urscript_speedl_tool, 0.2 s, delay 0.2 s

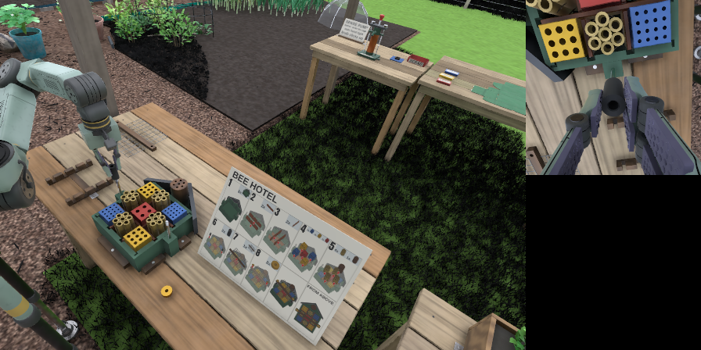R -386 621 655, 0 100 0, -76 0 -66, 20. Base. Camera 821, 7 68 73, 99 -10 0

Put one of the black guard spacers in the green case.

speedl(in_tool([-0.002, 0.000, 0.103, 0.00, 0.00, 0.00]), a=5)
rq_move(221)
set_base([0.000, 0.000, 0.00])
